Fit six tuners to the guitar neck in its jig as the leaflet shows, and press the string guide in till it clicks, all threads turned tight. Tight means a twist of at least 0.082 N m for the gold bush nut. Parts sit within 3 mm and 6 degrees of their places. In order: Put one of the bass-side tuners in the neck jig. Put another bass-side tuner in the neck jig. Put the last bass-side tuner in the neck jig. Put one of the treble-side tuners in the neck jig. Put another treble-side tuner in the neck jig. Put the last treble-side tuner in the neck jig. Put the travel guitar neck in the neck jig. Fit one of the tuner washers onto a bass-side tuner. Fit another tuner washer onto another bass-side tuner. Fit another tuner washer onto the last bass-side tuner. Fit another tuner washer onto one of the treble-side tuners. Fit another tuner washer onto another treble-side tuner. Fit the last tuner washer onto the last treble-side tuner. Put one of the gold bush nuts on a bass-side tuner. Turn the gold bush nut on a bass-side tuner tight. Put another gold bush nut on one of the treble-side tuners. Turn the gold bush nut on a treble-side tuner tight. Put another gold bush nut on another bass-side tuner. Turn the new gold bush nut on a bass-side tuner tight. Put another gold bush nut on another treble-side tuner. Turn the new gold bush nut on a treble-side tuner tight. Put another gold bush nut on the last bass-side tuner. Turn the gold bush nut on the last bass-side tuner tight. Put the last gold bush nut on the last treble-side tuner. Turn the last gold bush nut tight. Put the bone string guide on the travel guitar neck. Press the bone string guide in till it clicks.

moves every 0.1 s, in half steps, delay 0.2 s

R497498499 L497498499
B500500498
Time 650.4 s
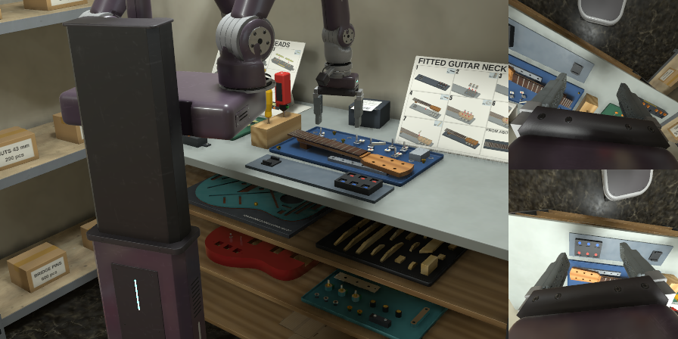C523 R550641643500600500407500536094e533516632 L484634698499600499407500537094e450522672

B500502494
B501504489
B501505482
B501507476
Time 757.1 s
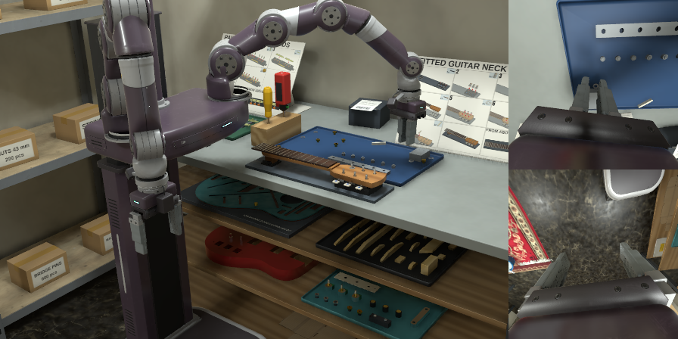C523 R440677559500600500563500578094e433552578 L607679696499600499435499576018e551582698

L512530521501484497500
L506514510501492497500
hold
hold
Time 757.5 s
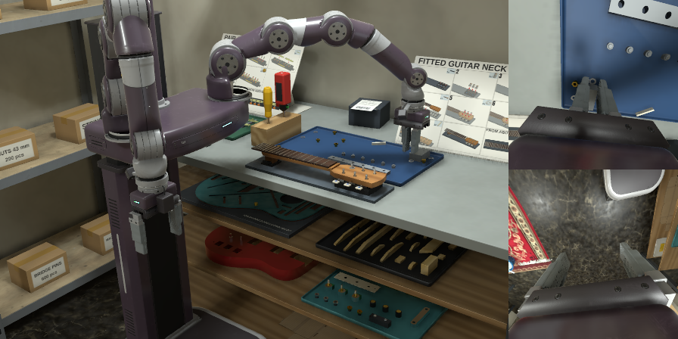C523 R440677559500600500563500578094e433552578 L610686701499600499425500566018e553590701

hold
hold
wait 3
L498516501
L498532501
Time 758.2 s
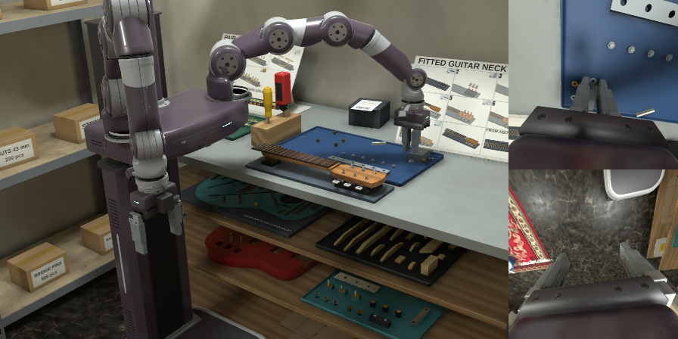C523 R440677559500600500563500578094e433552578 L610686701500600500425500566018e553589701

L498534501501500502500
L499524503
L498518501
L497512499
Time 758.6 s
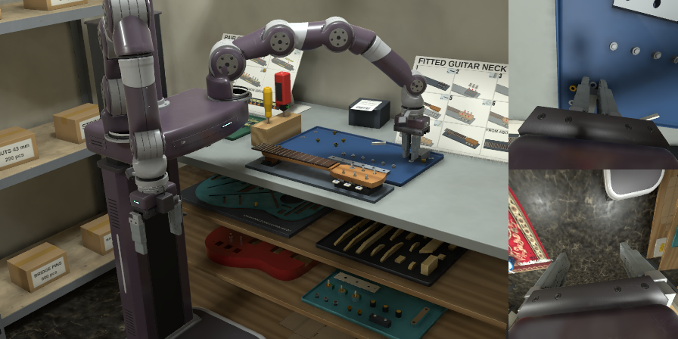C523 R440677559500600500563500578094e433552578 L610692701499600500425499566018e554595701

L497504499
hold
hold
L497500499500500500497
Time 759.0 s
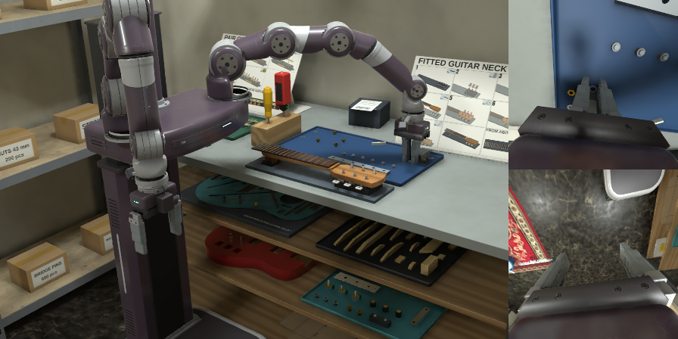C523 R440677559500600500563500578094e433552578 L611695701499600500425499566018e554597701

L497500499500500500496
hold
L496500500500500500497
hold
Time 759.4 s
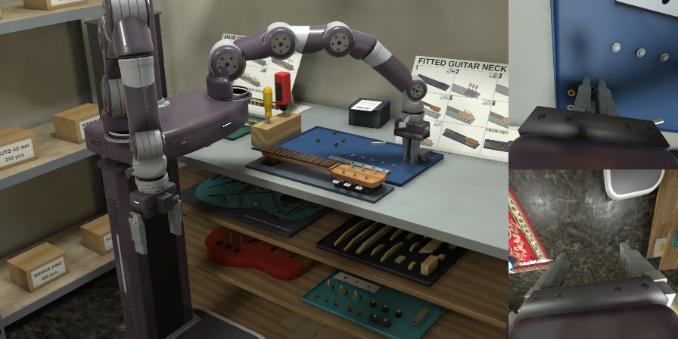C523 R440677559500600500563500578094e433552578 L610695701499600500425499566015e554597701

L498500501500500500496
L498500501500500500509
hold
L497500499
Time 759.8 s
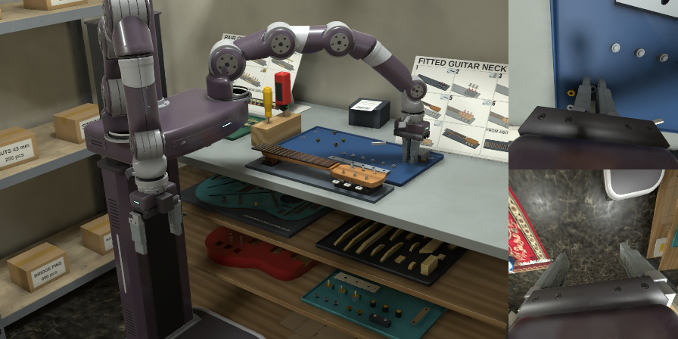C523 R440677559500600500563500578094e433552578 L610695701499600500425499566014e554597701

hold
hold
L496500500
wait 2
L498500501500500500510
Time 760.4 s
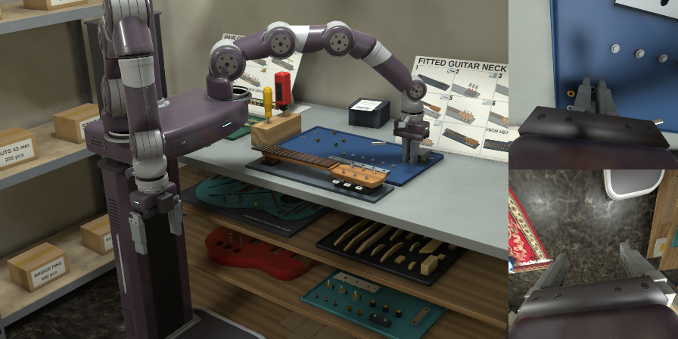C523 R440677559500600500563500578094e433552578 L610695701499600500425499566015e554596701

L498500501500500500504
L500500500500500500497
hold
hold
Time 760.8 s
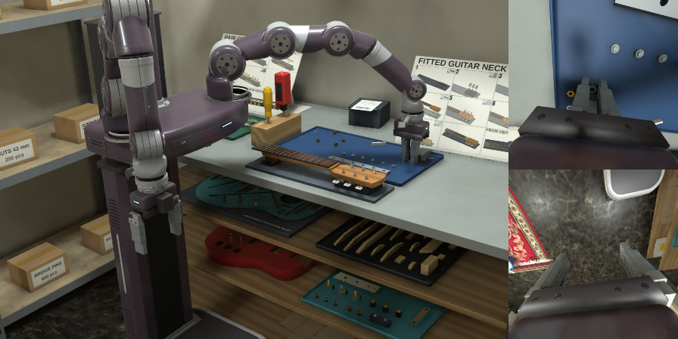C523 R440677559500600500563500578094e433552578 L610695701499600500425499566021e554596701

L499500498499500498497
hold
hold
hold
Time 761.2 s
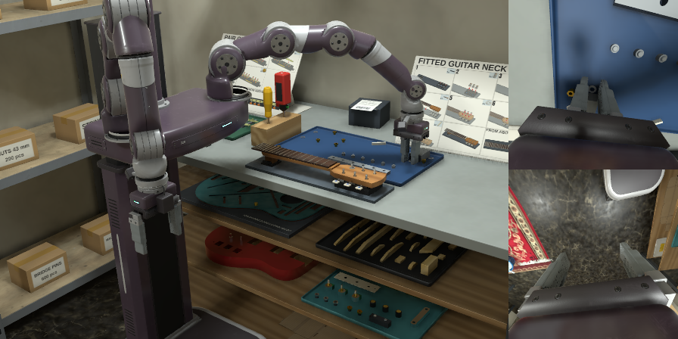C523 R440677559500600500563500578094e433552578 L610695701499600500425500566019e554596701

L500502500
L500502500500500500496
hold
L500502500
L499502503
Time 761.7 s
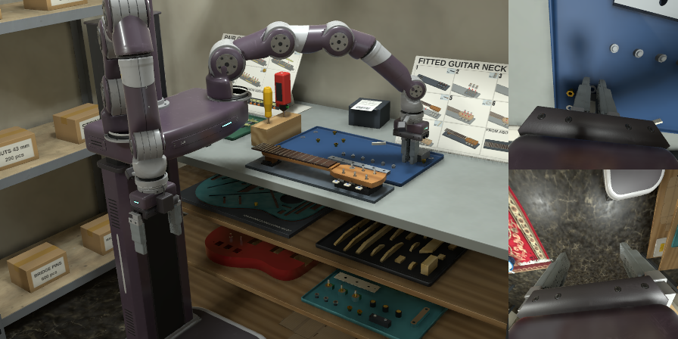C523 R440677559500600500563500578094e433552578 L610695701499600500425499566015e554597701

hold
L499508503
L499512503501500502500
hold
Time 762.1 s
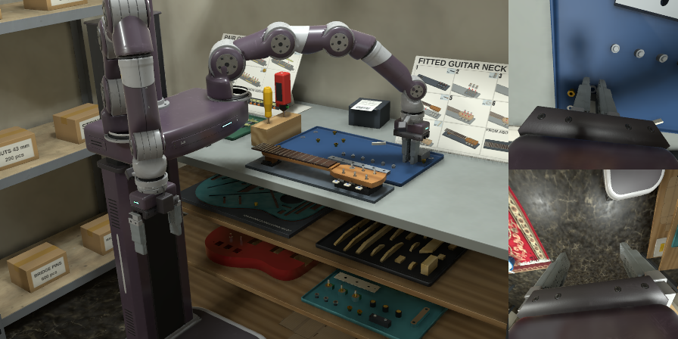C523 R440677558500600500563500578094e433552578 L610695701499600500425499566015e554597701

L499512503502500499500
L499512503501500497500
L498512504499500498500
hold
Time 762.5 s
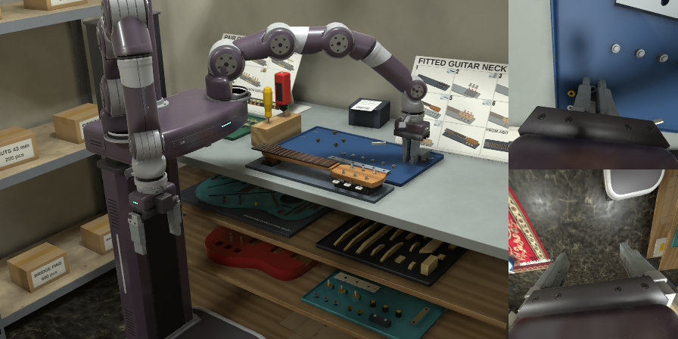C523 R439677558500600500563500578094e433552578 L610695701500600500425500566015e554597701

L497512502498500501500
L497508502
L497504502
L498500501500500500500
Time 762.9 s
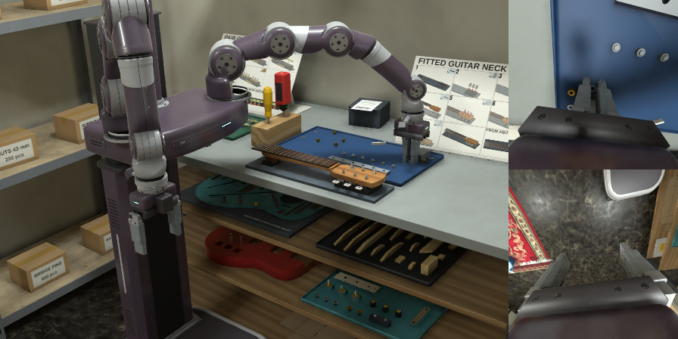C523 R439677558500600500563500578094e433552578 L611695701500600499425500566015e554597701

L498494501
L498488501
L498482501
L498480501
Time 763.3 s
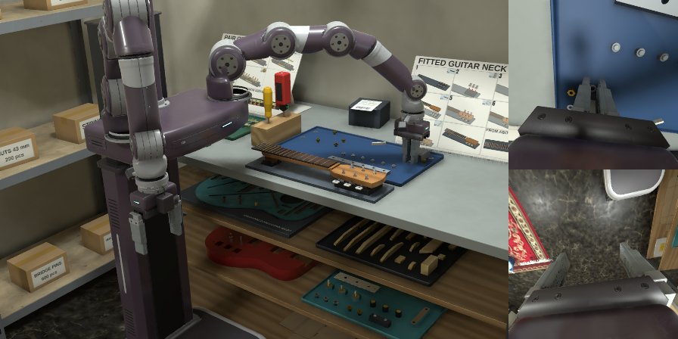C523 R440677559500600500563500578094e433552578 L611694701499600500425500566015e554596701

L497480499
L497486499
hold
hold
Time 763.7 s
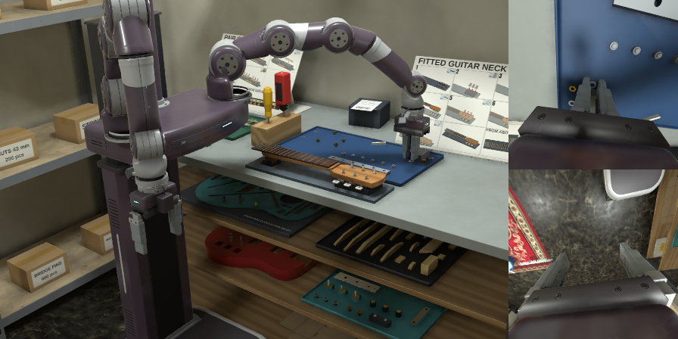C523 R440677559500600500563500578094e433552578 L611691701500600499425500566015e554593701

L498498501500500500504
hold
hold
hold
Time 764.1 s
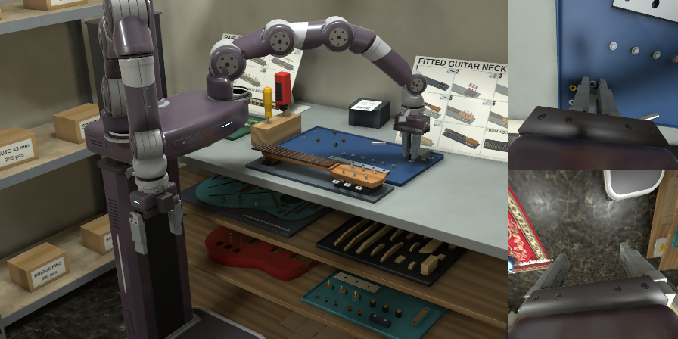C523 R440677559500600500563500578094e433552578 L610690701499600499425500566019e554593701

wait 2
L497510499
L497520499
L497520499
L498514501502500499500
L498508501
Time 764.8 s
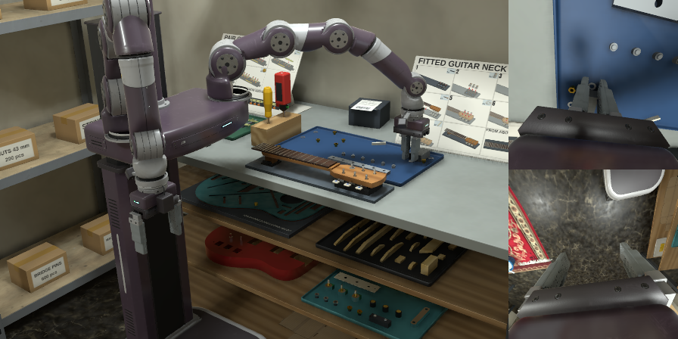C523 R440677559500600500563500578094e433552578 L610693701499600499425500566019e554596701

hold
hold
hold
L497502499500500500497
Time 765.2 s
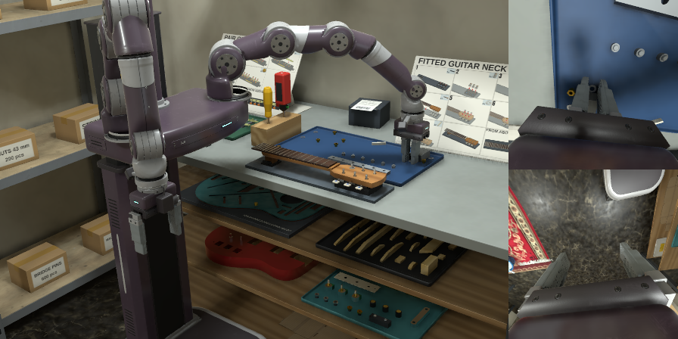C523 R440677559500600500563500578094e433552578 L610695701499600500425499566019e554597701

hold
L497502499500500500496
hold
L497502499500500500497
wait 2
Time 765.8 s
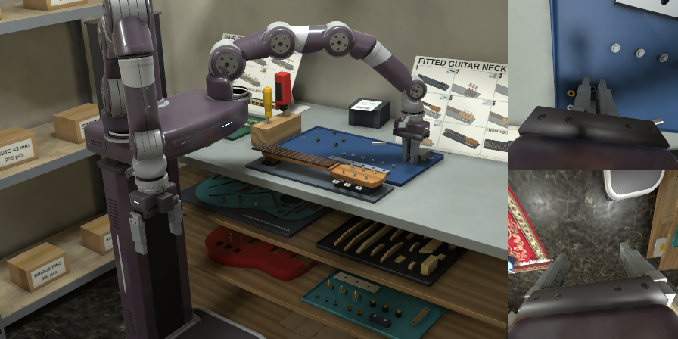C523 R440677559500600500563500578094e433552578 L610695701499600500425499566014e554597701

hold
L496502500
hold
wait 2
L497502499500498500504
